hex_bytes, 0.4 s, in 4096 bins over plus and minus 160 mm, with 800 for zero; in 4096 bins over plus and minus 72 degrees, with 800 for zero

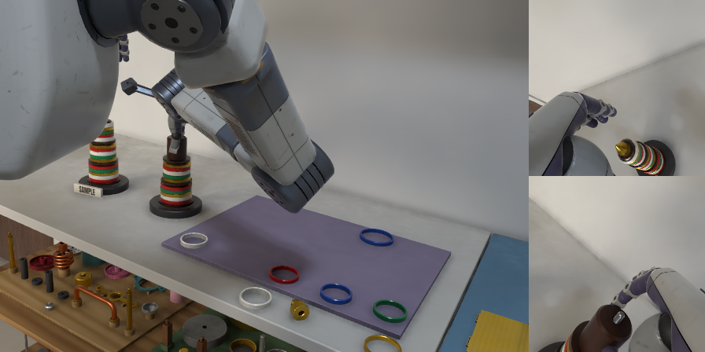R -171 307 1102, -10 94 34, 16 -32 93, 69, tips 16 16 107, 22 70 127, 4 131 118, -15 128 112, -33 114 94. L -327 131 1126, 0 100 0, -14 0 -99, 96, tips 15 12 123, 21 -106 124, 4 -106 125, -13 -107 122, -28 -104 102. Base. Camera 468, 2 32 95, 100 -7 0

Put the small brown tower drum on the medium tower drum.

8008008008008008002E87FA7FC80280388B7F48008008008008008007F98187E7800800800800800800000800800800800800800800800800800800800800800800800800800
